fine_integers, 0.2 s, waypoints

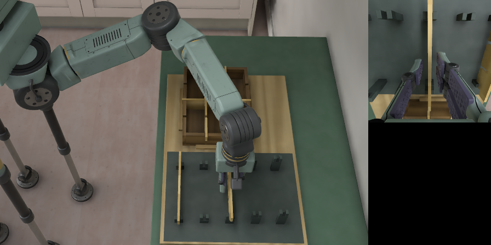R 769 -70 81, 0 0 -100, -96 -28 0, 24. Camera 821 -640 1147, -16 55 -82, 96 29 0
76913,-7008,8066,-25089,18892,41,2398

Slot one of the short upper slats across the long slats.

76896,-7021,8011,-25085,18901,13,1
